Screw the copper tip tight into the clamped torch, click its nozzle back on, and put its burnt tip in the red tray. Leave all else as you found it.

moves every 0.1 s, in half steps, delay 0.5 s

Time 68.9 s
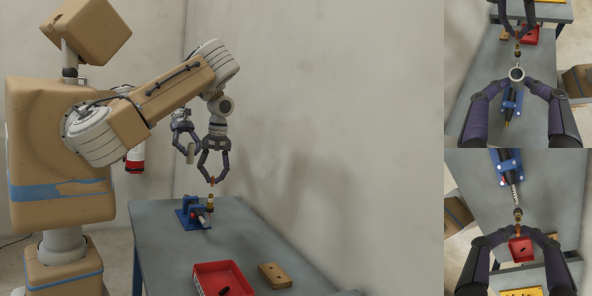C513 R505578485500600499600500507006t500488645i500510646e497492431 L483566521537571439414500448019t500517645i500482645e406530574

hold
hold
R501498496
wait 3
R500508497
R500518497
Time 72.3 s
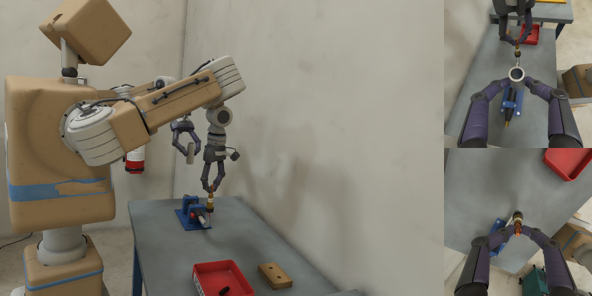C513 R505585485500600500429500430006t500488645i500510646e502500432 L483567521537571439414500448019t500517645i500482645e406530574

R498498496500608500500e500506503
R501498496500610500500e497498500
R500496497500608500500e498500503
R498496496500608500500e498500503 Lt500459473i500555450
R500496497500608500500e498500503
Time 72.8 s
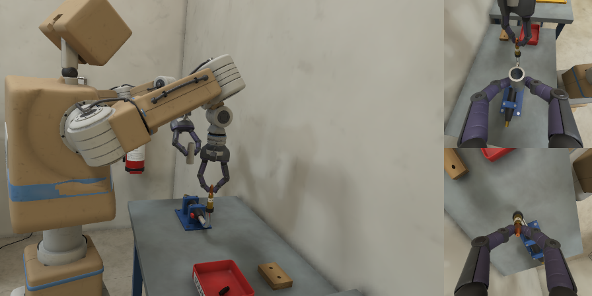C513 R505585485500600500402500521006t500488645i500510646e502499432 L483566521537571439414500449019t500517645i500482645e406529574

R500494497500608500500e498500503
R500494497500608500500e498500503
R500492497500600500500e499500502
R498492496501562498500e500500500
R498492496501524498500
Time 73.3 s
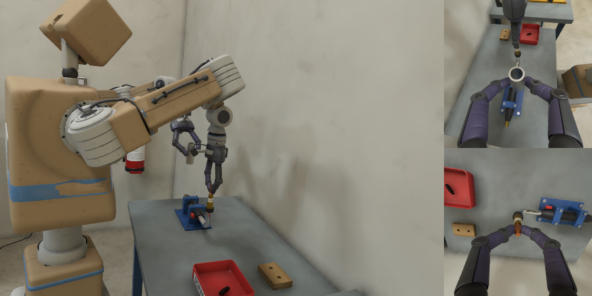C513 R505585485500600500467500594006t500488645i500511646e502499432 L483567521537571439414500448019t500517645i500482645e406530574

hold
hold
R498498496
hold
R498496496
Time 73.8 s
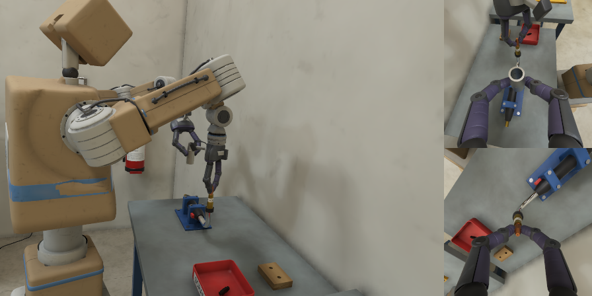C513 R505585485500600500543500590006t500488645i500511646e502499432 L483567521537571439414500448019t500517645i500482645e406530574

hold
R500498497
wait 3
R498494496500504500500t500514493i500480490
R498492496500506500500t500504499i500494498
R501492496500502500500t500499500i500501500
R501494496500494500500t500497500i500503500
R499496494500480500500t500496499i500503499
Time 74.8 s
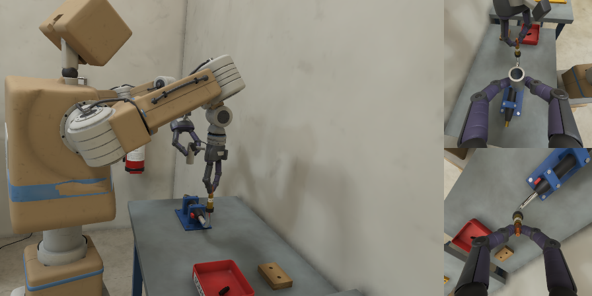C513 R505585485500600500543500590006t500488645i500511646e502499432 L483566521537571439414500448019t500517645i500482645e406530574

R498498496500464500500
R497498498500434500500t500499500
R497498498500406500500i500502500
R498498496500394500500t500499501i500503501e485482503
R500498497500390500500
